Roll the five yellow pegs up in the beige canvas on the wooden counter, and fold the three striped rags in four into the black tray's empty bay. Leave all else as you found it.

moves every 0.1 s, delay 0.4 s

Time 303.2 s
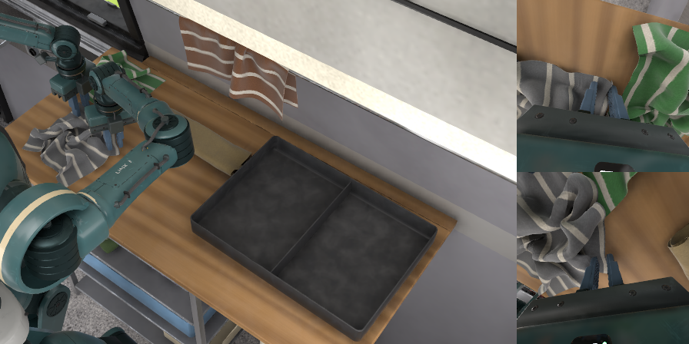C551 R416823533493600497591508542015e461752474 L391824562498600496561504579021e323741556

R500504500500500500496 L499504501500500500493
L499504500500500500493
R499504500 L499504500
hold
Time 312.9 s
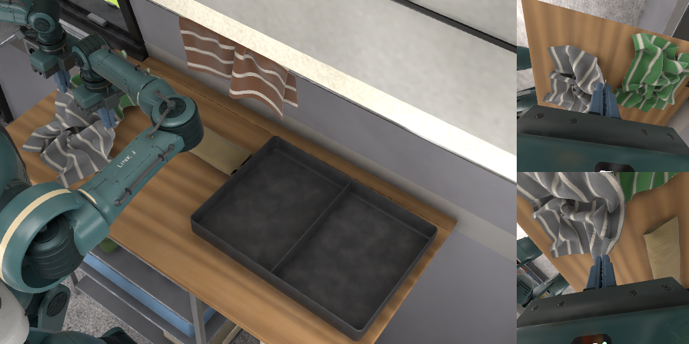C551 R418796527501600500572500569001e466737471 L387797556499600499561501579002e314731554

R501482493500495500500 L495482492
R501490497 L497490496
hold
hold
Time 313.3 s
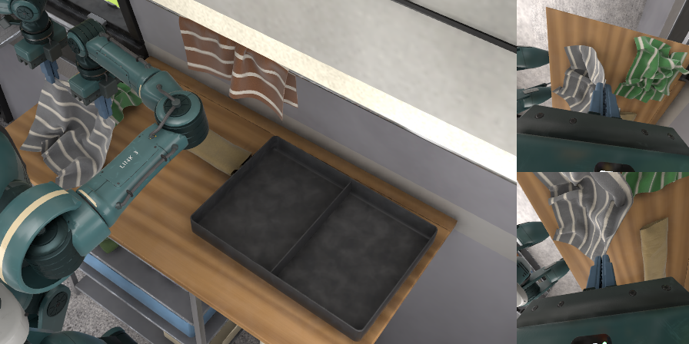C551 R419785523501600500565500576001e469731468 L384786551500600500561500579002e309726552

hold
hold
hold
R500500500
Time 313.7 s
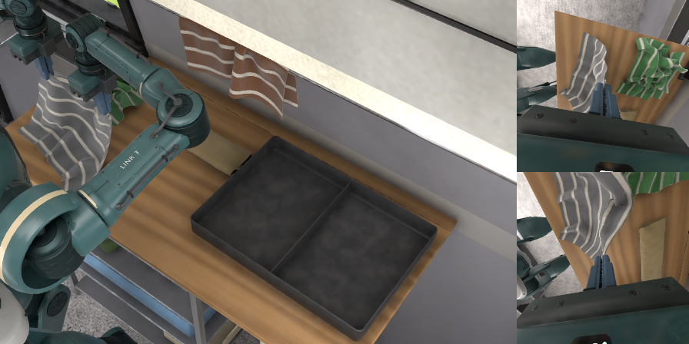C551 R419780521501600500561500579001e470729466 L382781549500600500561500579002e307725551

hold
hold
hold
hold
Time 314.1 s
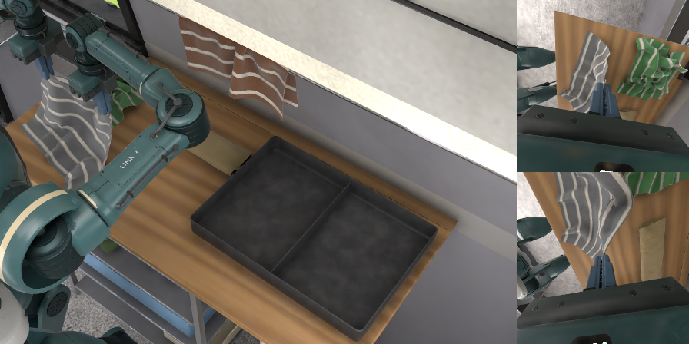C551 R419780521501600500561500579001e470729466 L382781549500600500561500579002e307725552

hold
hold
hold
hold
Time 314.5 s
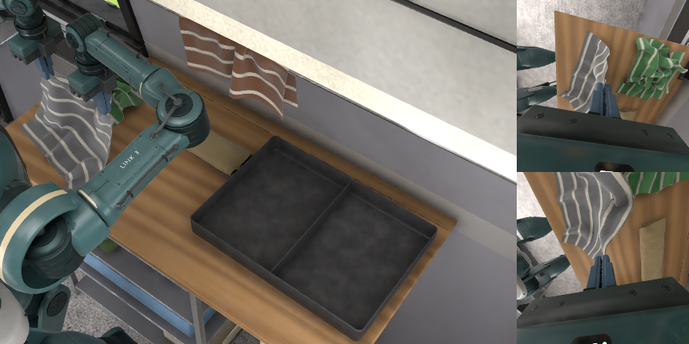C551 R419780521501600500561500579001e470729466 L382781549500600500561500579002e307725552

hold
hold
hold
hold
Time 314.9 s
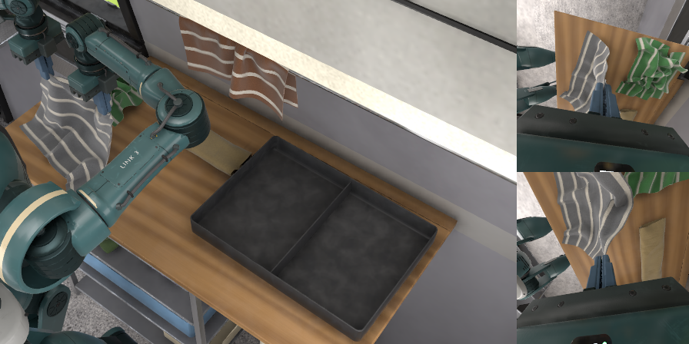C551 R419780521501600500561500579001e470729466 L382781549500600500561500579002e307725552

hold
hold
hold
hold
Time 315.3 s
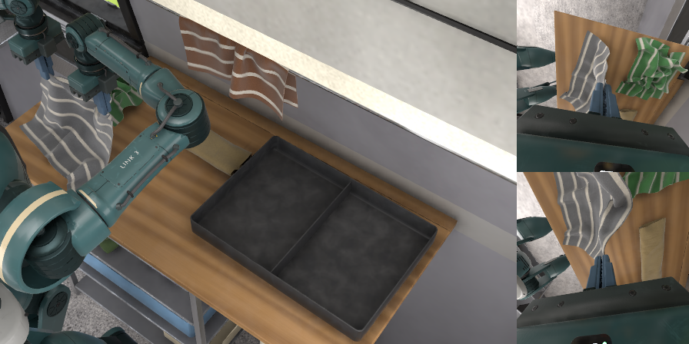C551 R419780521501600500561500579001e470729466 L382781549500600500561500579002e307725552

hold
hold
hold
hold
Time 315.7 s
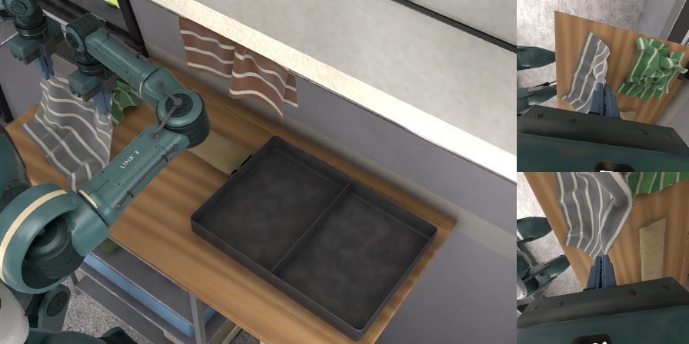C551 R419780521501600500561500579001e470729466 L382781549500600500561500579002e307725552

hold
hold
hold
hold
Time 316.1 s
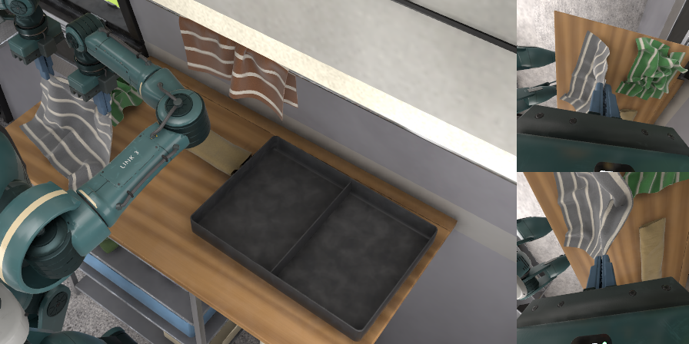C551 R419780521501600500561500579001e470729466 L382781549500600500561500579002e307725552

hold
hold
hold
hold
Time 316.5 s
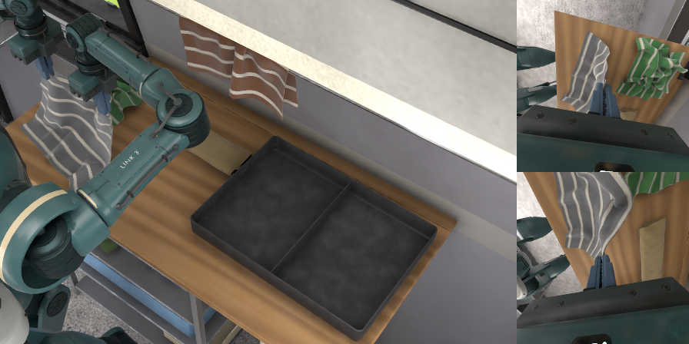C551 R419780521501600500561500579001e470729466 L382781549500600500561500579002e307725552

hold
hold
hold
hold
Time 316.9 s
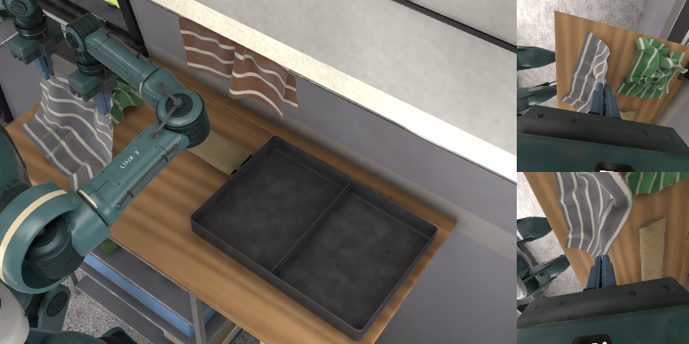C551 R419780521501600500561500579001e470729466 L382781549500600500561500579002e307725552

hold
hold
hold
hold
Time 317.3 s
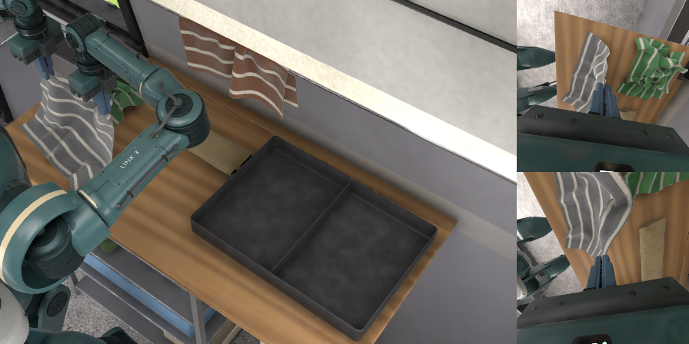C551 R419780521501600500561500579001e470729466 L382781549500600500561500579002e307725552

hold
hold
hold
hold
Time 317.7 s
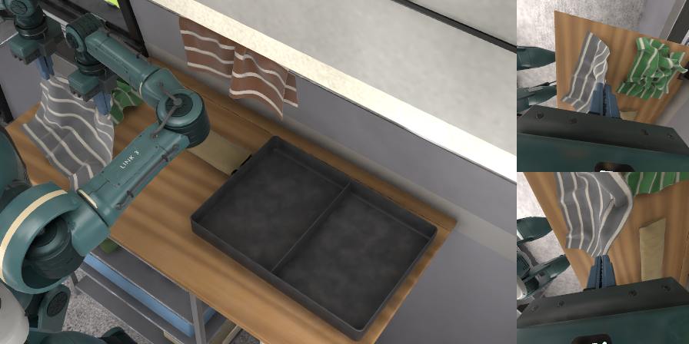C551 R419780521501600500561500579001e470729466 L382781549500600500561500579002e307725552

hold
hold
hold
hold
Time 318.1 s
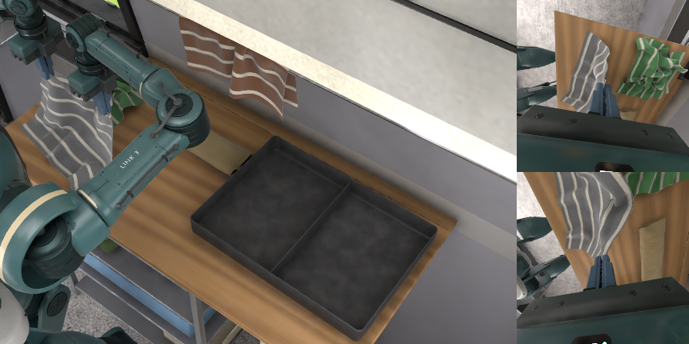C551 R419780521501600500561500579001e470729466 L382781549500600500561500579002e307725552

hold
hold
hold
hold
hold
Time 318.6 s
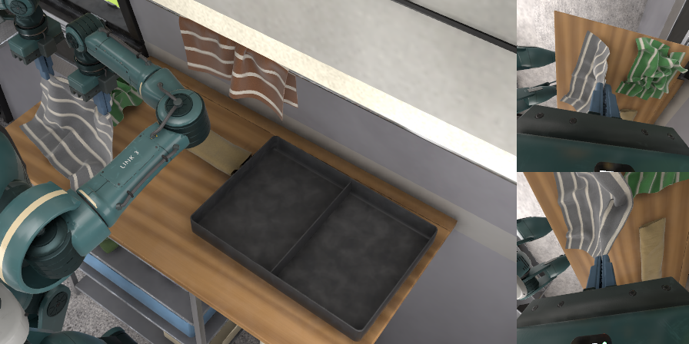C551 R419780521501600500561500579001e470729466 L382781549500600500561500579002e307725552

hold
hold
hold
hold
hold
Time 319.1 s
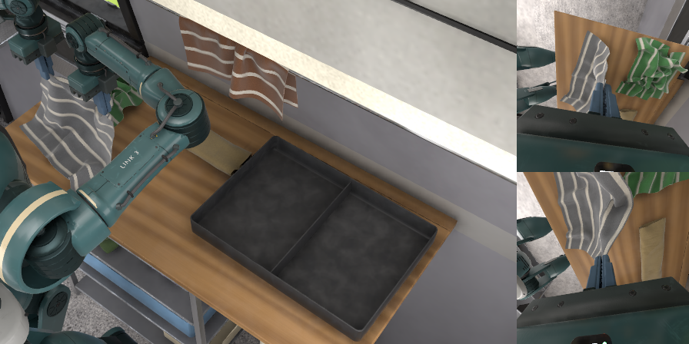C551 R419780521501600500561500579001e470729466 L382781549500600500561500579002e307725552

hold
hold
hold
hold
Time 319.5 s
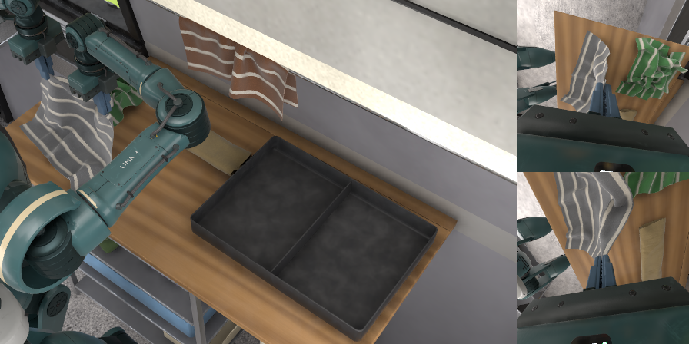C551 R419780521501600500561500579001e470729466 L382781549500600500561500579002e307725552

hold
hold
hold
hold
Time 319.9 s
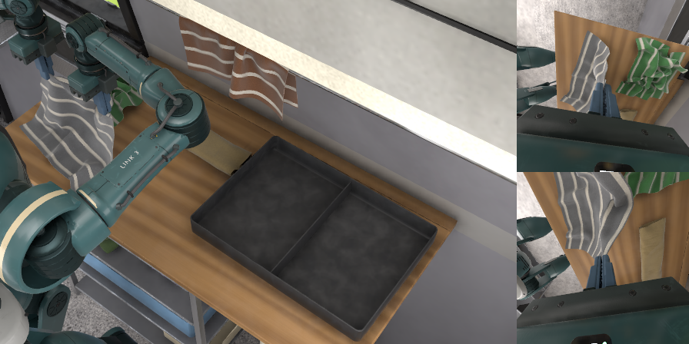C551 R419780521501600500561500579001e470729466 L382781549500600500561500579002e307725552

hold
hold
hold
hold
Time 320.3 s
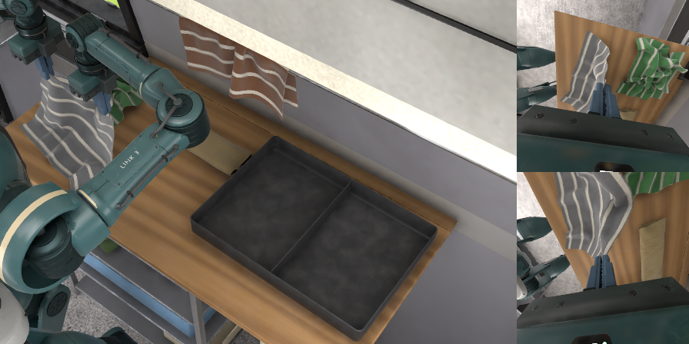C551 R419780521501600500561500579001e470729466 L382781549500600500561500579002e307725552

hold
hold
hold
hold
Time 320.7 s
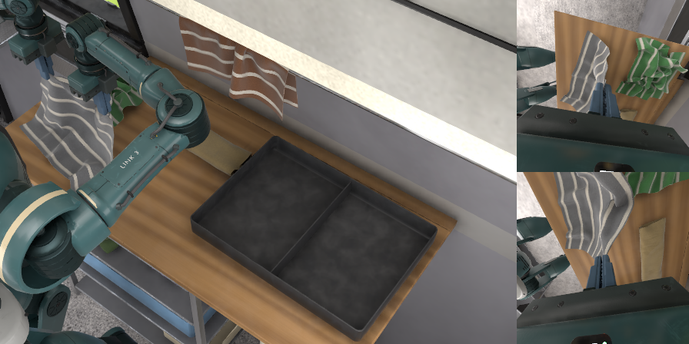C551 R419780521501600500561500579001e470729466 L382781549500600500561500579002e307725552

hold
hold
hold
hold
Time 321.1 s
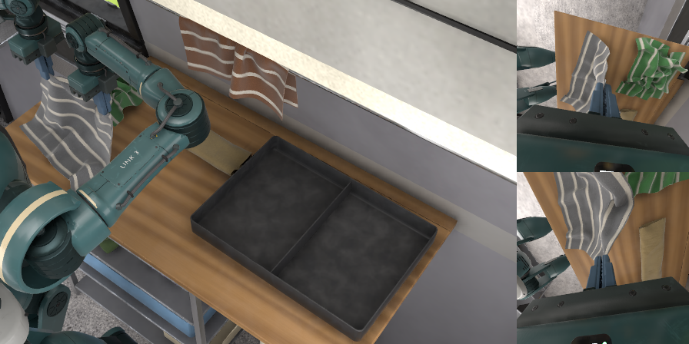C551 R419780521501600500561500579001e470729466 L382781549500600500561500579002e307725552

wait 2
R500494496 L499494498
R501486492e503489495 L497487496
R502479489 L495480493
R503476487 L494475491
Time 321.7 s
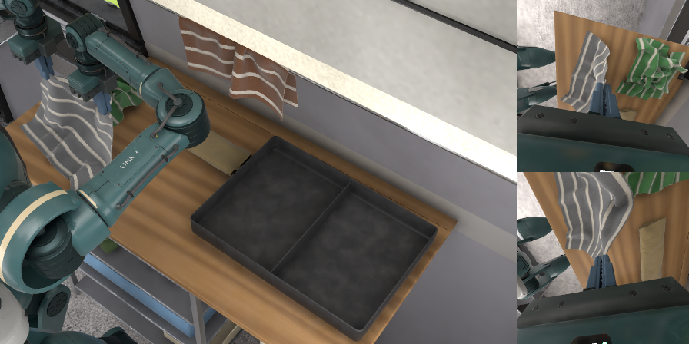C551 R419780521501600500561500579001e470729466 L382781549500600500561500579002e307725552

R504473484 L493471491
R504469482 L492469490
R503468481 L492469490
R503469482 L493469490500500500500e495487494
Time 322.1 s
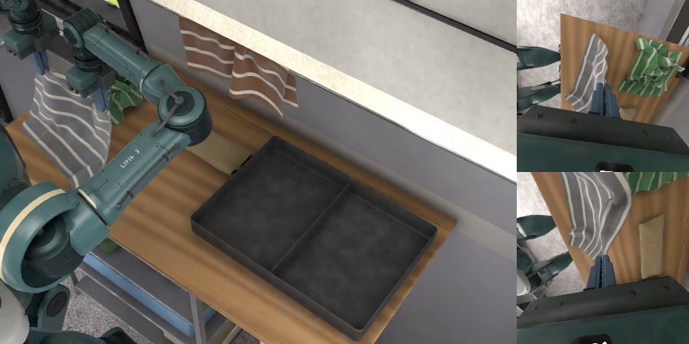C551 R419773517501600500561499579001e471725464 L381775547500600500561500579002e306723551

R503471484499500500500 L493471491
R503474485e502485489 L494474491
R502479488 L495479493
R502484491 L496484495
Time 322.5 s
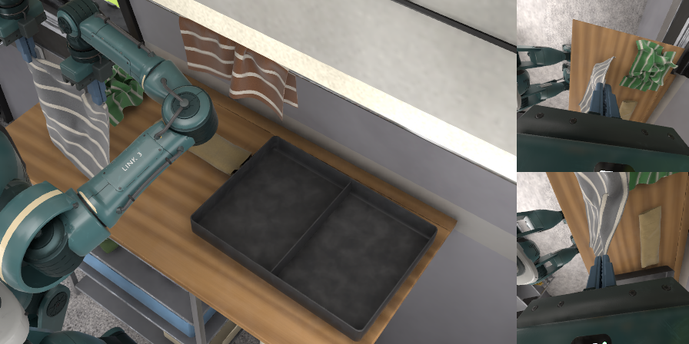C551 R421760509501600500561499579001e474719459 L377761543500600500561500579002e304719549

R501491496 L498491498
hold
R500500500
hold
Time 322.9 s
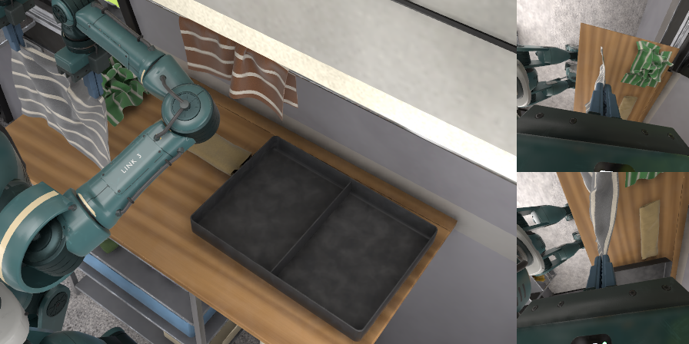C551 R422750503501600500561500579001e475713454 L375751539500600500561500579002e303714547

hold
hold
hold
hold
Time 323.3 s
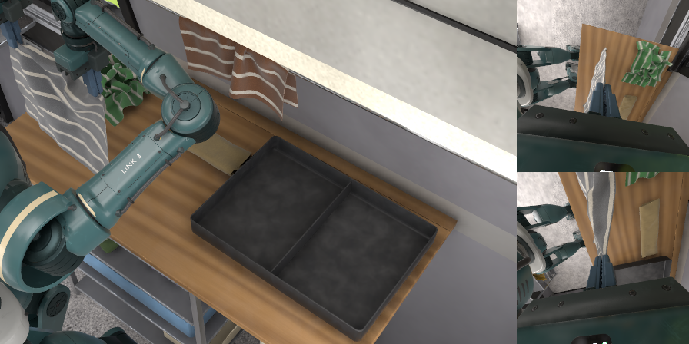C551 R422748503501600499561500579001e475712454 L375749539500600500561500579002e303713546

hold
hold
hold
hold
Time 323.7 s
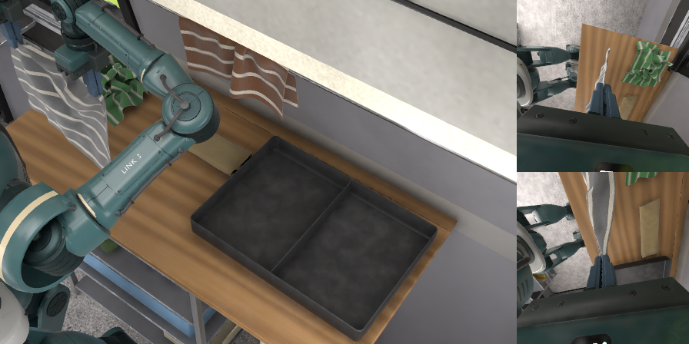C551 R422748503501600499561500579001e475712453 L375749539500600500561500579002e303713546

hold
hold
hold
hold
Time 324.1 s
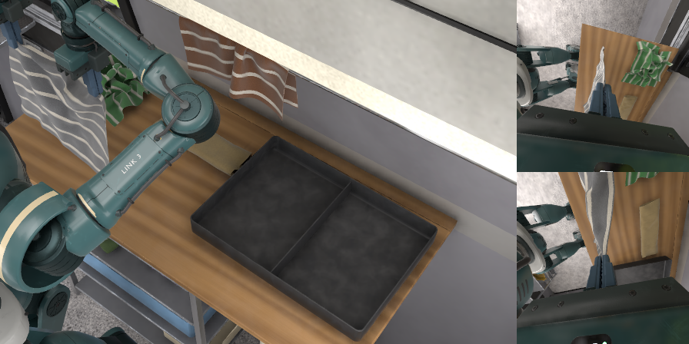C551 R422748503501600499561500579001e475712453 L375749539500600500561500579002e303713546

hold
hold
hold
hold
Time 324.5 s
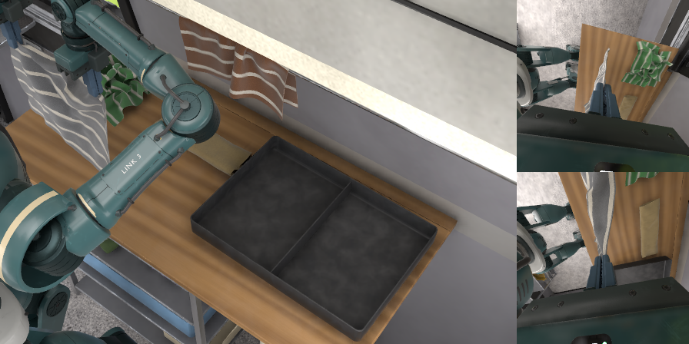C551 R422748503501600499561500579001e475712453 L375749539500600500561500579002e303713546

hold
hold
hold
hold
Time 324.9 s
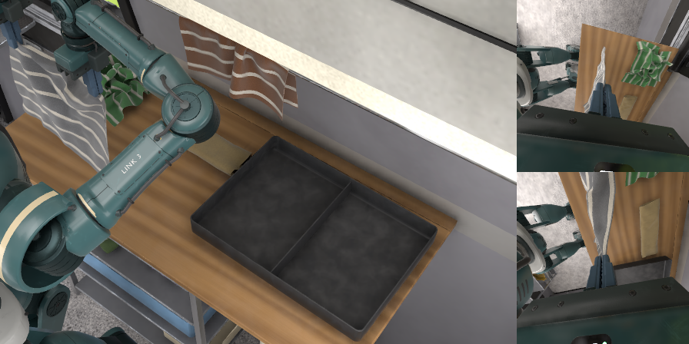C551 R422748503501600499561500579001e475712453 L375749539500600500561500579002e303713546

hold
hold
R503500491e504494490 L501500492
R505501482e508489480 L502501484
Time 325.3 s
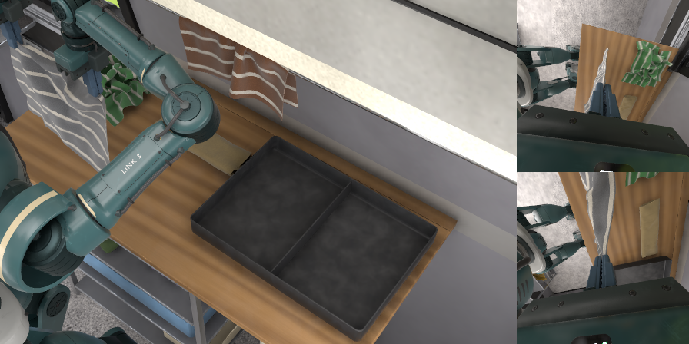C551 R422748503501600499561500579001e475712453 L375749539500600500561500579002e303713546

R508501477e511493478 L504501479
R509501477e512499480 L504501478
R510502477 L505502479
R511502477 L506503480
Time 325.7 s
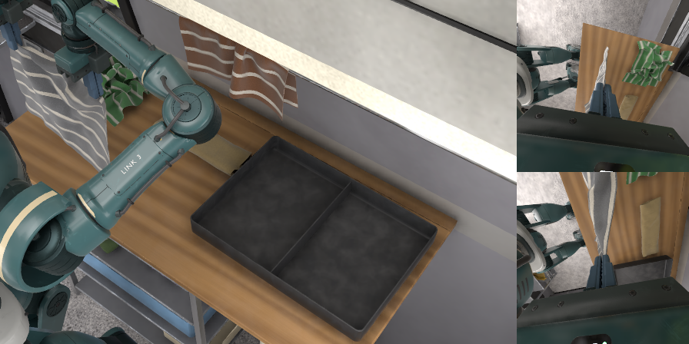C551 R423749500501600499561500579001e476711452 L375749537500600500561500579002e303713546

R512503478 L508504481
R512504480 L508505483e510492499
R512506483 L508506486
R511506486 L507506488
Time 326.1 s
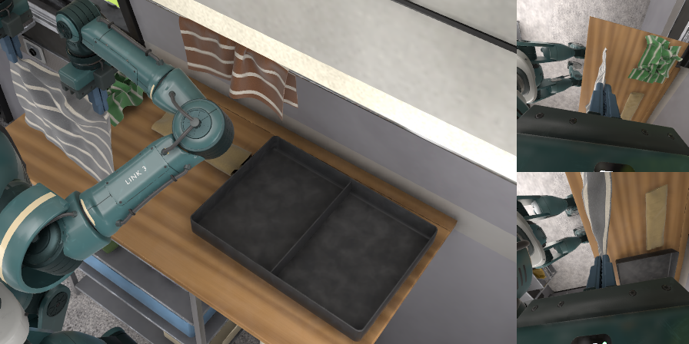C551 R426749491501600500561500579001e481710443 L376750529500600500561500579002e305711546

R509507490 L506507491
R507508493 L505507495
R505509499 L504509500500500499500
R506510505501500499500 L505511505501500499500
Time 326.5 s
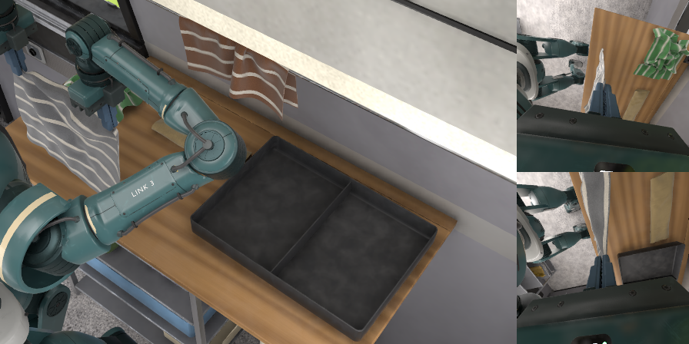C551 R432751482501600500561500579001e486713434 L380752521500600500561500579002e310708546

R509514512502500498500 L509514512502500499500
R513517517 L513516517502500499500
R516518520502500499500e502508503 L516518521502500498500
R517518522502500498500 L517518522502500498500
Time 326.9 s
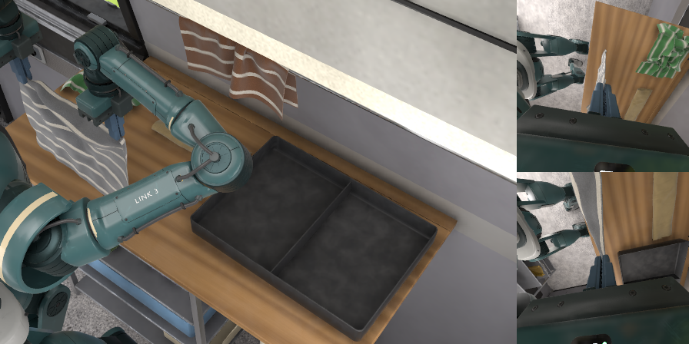C551 R435755480501600500561499579001e488716430 L382756519501600500561499579002e313708547

R516516520503500498500 L515516521502500498500
R514515519503500498500 L514514520503500498500e506504502
R514513519503500497500 L514513519504500498500
R514512518503500497500 L514512518504500497500
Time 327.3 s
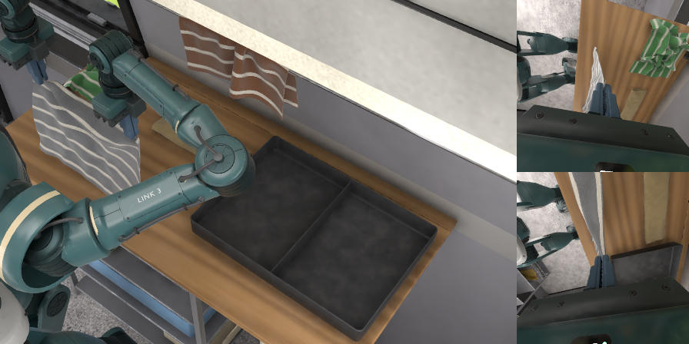C551 R440761486503600502561497579001e489719431 L387762526502600503561496579002e315711549

R514512518504500498500 L513512518503500497500
R513513517504500498500 L513512517503500497500
R511513515503500498500 L512513515503500498500
R510514513503500498500 L510514513503500498500
